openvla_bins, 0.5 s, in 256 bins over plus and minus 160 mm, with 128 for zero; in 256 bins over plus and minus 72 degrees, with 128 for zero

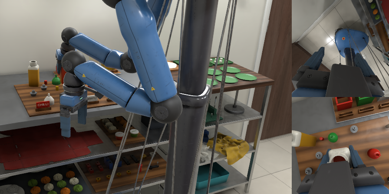R -402 -136 1774, -26 64 72, 90 -11 42, 52. L -240 99 1198, -7 92 38, 34 -33 88, 94. Base. Camera 673, 7 -92 -38

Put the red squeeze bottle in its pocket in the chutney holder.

114 50 182 128 126 127 129 128 128 128 128 128 128 255 128 128 128
